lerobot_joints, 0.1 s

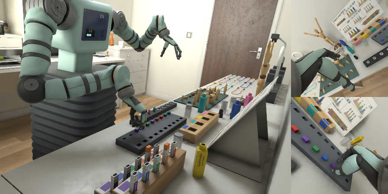R joints 19 34 -39 119 36 -104 94, 419 -171 48, 0 0 -100, 98 -18 0, 9, tips 12 24 105, 13 55 106, 5 37 62. L joints 6 62 16 143 97 -116 79, 359 331 266, 0 0 -100, -100 0 0, 81, tips 13 10 103, 18 -89 104, 3 -90 105. Torso joints 271. Base. Camera 722 -863 396, -36 89 -29, 91 40 10
{"right_j1.pos": 19.3, "right_j2.pos": 34.1, "right_j3.pos": -38.9, "right_j4.pos": 118.6, "right_j5.pos": 35.6, "right_j6.pos": -104.1, "right_j7.pos": 94.3, "right_grip.pos": 12, "right_thumb_x.pos": 12.3, "right_thumb_y.pos": 23.9, "right_thumb_z.pos": 104.7, "right_index_x.pos": 12.9, "right_index_y.pos": 54.8, "right_index_z.pos": 105.5, "right_middle_x.pos": 4.9, "right_middle_y.pos": 37.1, "right_middle_z.pos": 61.7, "left_j1.pos": 6.3, "left_j2.pos": 62.5, "left_j3.pos": 16.3, "left_j4.pos": 142.7, "left_j5.pos": 96.6, "left_j6.pos": -116.3, "left_j7.pos": 79.2, "left_grip.pos": 100, "left_thumb_x.pos": 12.8, "left_thumb_y.pos": 10.4, "left_thumb_z.pos": 103.3, "left_index_x.pos": 17.8, "left_index_y.pos": -89.1, "left_index_z.pos": 104.2, "left_middle_x.pos": 3.4, "left_middle_y.pos": -89.6, "left_middle_z.pos": 105.2, "t1.pos": 271.3, "forward.pos": 0.0, "left.pos": 0.0, "turn_left.pos": 0.0}

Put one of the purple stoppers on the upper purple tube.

{"right_j1.pos": 18.9, "right_j2.pos": 34.2, "right_j3.pos": -39.7, "right_j4.pos": 117.4, "right_j5.pos": 34.0, "right_j6.pos": -101.8, "right_j7.pos": 94.0, "right_grip.pos": 1, "right_thumb_x.pos": 12.3, "right_thumb_y.pos": 30.2, "right_thumb_z.pos": 104.7, "right_index_x.pos": 13.0, "right_index_y.pos": 49.1, "right_index_z.pos": 105.5, "right_middle_x.pos": 4.9, "right_middle_y.pos": 37.2, "right_middle_z.pos": 61.9, "left_j1.pos": 6.3, "left_j2.pos": 62.5, "left_j3.pos": 16.3, "left_j4.pos": 142.7, "left_j5.pos": 96.6, "left_j6.pos": -116.3, "left_j7.pos": 79.2, "left_grip.pos": 100, "left_thumb_x.pos": 12.7, "left_thumb_y.pos": 10.3, "left_thumb_z.pos": 103.3, "left_index_x.pos": 17.8, "left_index_y.pos": -89.0, "left_index_z.pos": 104.3, "left_middle_x.pos": 3.4, "left_middle_y.pos": -89.5, "left_middle_z.pos": 105.2, "t1.pos": 271.3, "forward.pos": -0.1, "left.pos": 0.0, "turn_left.pos": 0.0}
